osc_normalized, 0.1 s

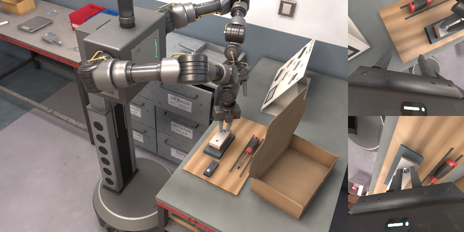R 506 25 87, 0 0 -100, 81 59 0, 22. L 495 206 145, 32 -28 -90, -66 -75 0, 68. Base. Camera 813 -1037 1114, -35 66 -66, 88 47 0

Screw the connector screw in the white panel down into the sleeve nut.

[0.002, 0.002, 0.004, 0.000, 0.000, 0.330, 0.60, 0.000, 0.000, 0.000, 0.000, 0.000, 0.000, -0.23, 0.000, 0.000, 0.000]
